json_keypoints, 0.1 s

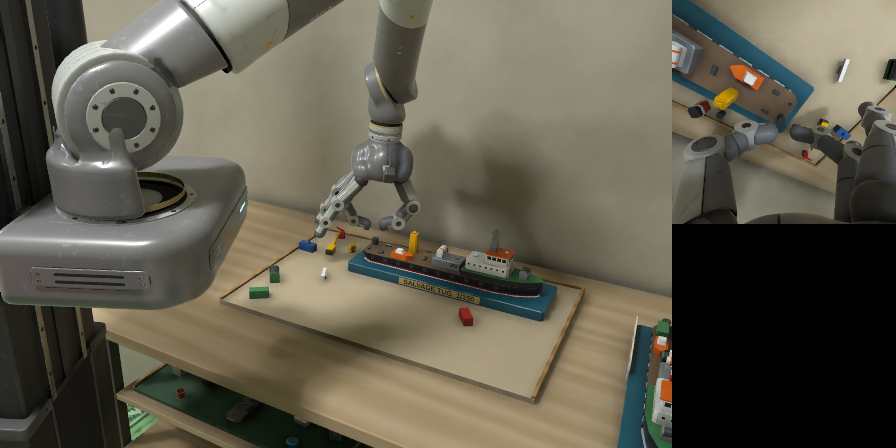R 333 490 80, -7 0 -100, -99 -8 7, 13, tips 0 -20 157, 30 103 172, 0 17 160, -30 103 172. Base. Camera 332 -660 567, -6 92 -39, 100 7 1
{"arm": {"points": [341.3, 489.8, 199.3, 349.4, 491.6, 78.4, 316.1, 488.9, 80.8], "thumb": [0.0, -19.7, 157.2], "index": [30.3, 103.3, 171.8], "middle": [0.0, 17.1, 160.3], "ring": [-30.3, 103.3, 171.9]}, "base": [0.0, 0.0, 0.000]}

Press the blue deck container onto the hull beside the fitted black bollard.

{"arm": {"points": [341.5, 490.3, 224.1, 349.6, 492.0, 103.2, 316.1, 489.3, 105.6], "thumb": [0.0, -20.4, 157.6], "index": [30.3, 118.1, 161.8], "middle": [0.0, 17.6, 160.3], "ring": [-30.3, 119.7, 160.8]}, "base": [0.2, 0.0, 0.000]}
